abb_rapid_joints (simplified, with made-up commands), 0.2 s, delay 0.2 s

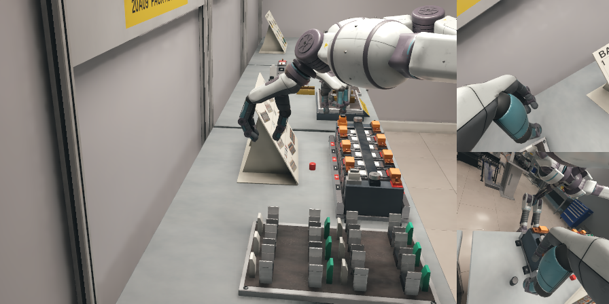R joints 144 61 -126 80 -46 100 55, 647 -490 109, -1 -1 -100, -75 67 0, 27, tips 22 25 153, 22 90 155, 9 55 92. L joints 146 42 -112 97 77 -59 61, 855 159 229, 2 -5 -100, -100 0 -2, 34, tips 21 -30 153, 34 -85 155, 10 -85 155. Torso joints 397. Base. Camera 766 1446 660, 13 -93 -35, -99 -14 0
T_ROB_R: MoveAbsJ [143.9,61.4,-125.7,80.2,-46.2,100.0,55.2], v10, fine, tool0;
T_ROB_R: g_MoveTo 26.7;
T_ROB_R: Set_thumb [21.5,25.2,153.4];
T_ROB_R: Set_index [21.9,90.0,154.6];
T_ROB_R: Set_middle [8.9,54.6,92.5];
T_ROB_L: MoveAbsJ [145.8,42.2,-112.2,96.7,77.0,-59.1,61.4], v10, fine, tool0;
T_ROB_L: g_MoveTo 34.5;
T_ROB_L: Set_thumb [21.4,-30.4,153.3];
T_ROB_L: Set_index [33.9,-85.4,154.9];
T_ROB_L: Set_middle [9.5,-85.1,154.9];
Set_torso [397.3];
Set_base [0.0,0.0,0.0];

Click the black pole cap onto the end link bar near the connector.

T_ROB_R: MoveAbsJ [139.6,62.5,-125.3,79.4,-46.8,95.0,54.8], v100, fine, tool0;
T_ROB_R: g_MoveTo 26.8;
T_ROB_R: Set_thumb [21.2,25.1,153.4];
T_ROB_R: Set_index [21.8,89.8,154.6];
T_ROB_R: Set_middle [8.9,54.7,92.2];
T_ROB_L: MoveAbsJ [145.8,42.2,-112.2,96.7,77.0,-59.2,61.4], v10, fine, tool0;
T_ROB_L: g_MoveTo 34.1;
T_ROB_L: Set_thumb [21.8,-30.5,153.2];
T_ROB_L: Set_index [33.9,-85.4,154.8];
Set_base [0.0,0.2,0.0];
